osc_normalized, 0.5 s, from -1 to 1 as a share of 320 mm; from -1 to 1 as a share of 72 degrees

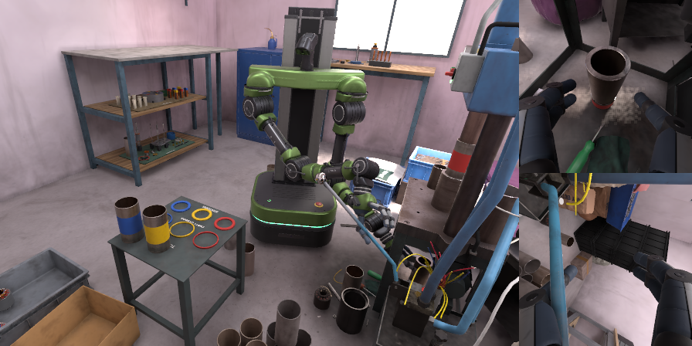R 722 246 528, 91 25 -33, 20 45 87, 80, tips 0 -50 145, 12 48 147, -12 47 147. L 439 540 177, 6 79 -62, 100 -7 0, 83, tips 0 51 146, 12 -49 147, -12 -50 147. Base. Camera 1541 -83 1119, -89 -7 -45, -10 99 4

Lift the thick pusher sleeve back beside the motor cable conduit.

[0.000, 0.000, 0.000, 0.000, 0.000, 0.000, -0.01, 0.000, 0.003, 0.000, 0.000, 0.000, 0.000, 0.000, 0.000, 0.000, 0.004, 0.073, -0.057, 0.000, 0.000, 0.000, -0.33, 0.000, 0.000, 0.000, 0.000, 0.000, 0.000, 0.000, 0.000, 0.000, 0.000, 0.000, 0.000]
